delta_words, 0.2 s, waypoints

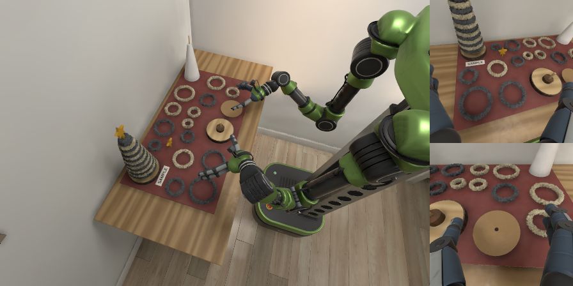R 146 847 781, -84 50 22, 22 -6 97, 126, tips 0 -74 145, 12 76 145, -12 76 145. L 23 713 364, -72 50 49, 56 0 83, 126, tips 0 103 127, 12 -101 129, -12 -101 129. Base. Camera 1771, 3 86 50, 100 -3 0

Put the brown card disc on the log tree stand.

R left 4 down 28 near 14 tipaway 1 cw 2t500496499i500500499m500500499 Lt500500500i500499499m500499499 B500500500
